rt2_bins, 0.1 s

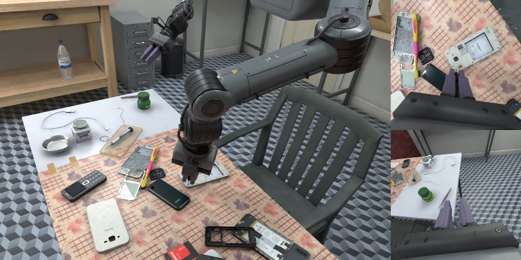R 454 -265 120, 77 28 -58, 35 -94 0, 22. L 534 369 48, -5 -30 -95, -77 62 -16, 10. Base. Camera 782 882 579, -37 -74 -56, -91 41 5

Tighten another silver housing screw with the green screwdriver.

0 128 128 128 128 128 128 195 128 128 128 128 128 128 255 128 128 128
